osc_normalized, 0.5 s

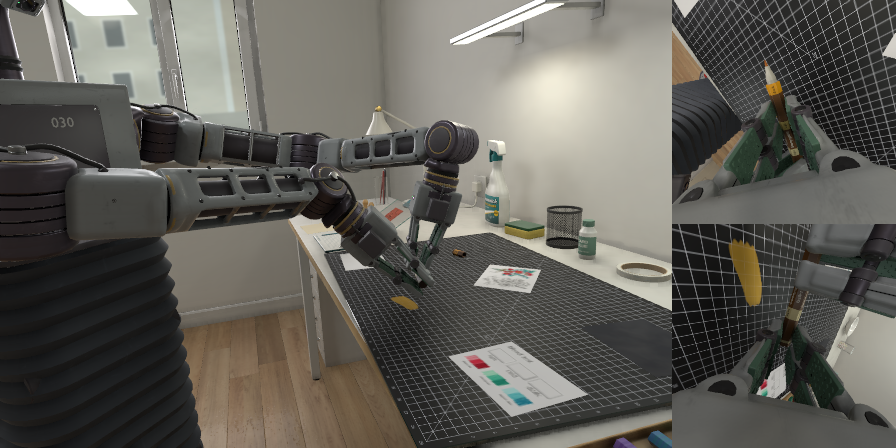R 625 321 78, 59 35 -73, 64 35 69, 16. L 593 406 84, -27 -13 -95, 83 47 -30, 16. Camera 887 -327 346, -53 82 -22, 84 53 -8

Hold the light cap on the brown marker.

[0.000, 0.000, 0.000, 0.000, 0.000, 0.000, 1.00, 0.002, -0.001, 0.000, 0.000, 0.000, 0.000, 0.47]
